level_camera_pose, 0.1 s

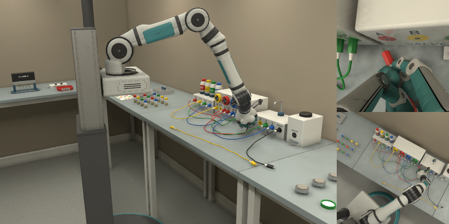R 400 548 1631, 28 76 58, -35 64 -68, 18, tips 0 29 94, 9 -2 147, -2 -8 132, 7 -12 112, -9 -3 147. Base. Camera 578, -1 27 96, 100 3 0
R600637658528576558465564432018t500500500i500500500m500500500r500500500l500500500 B500500500

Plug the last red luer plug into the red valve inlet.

R600636658532576557456565438020t500498504i494501497m498498499r503498494l507500497
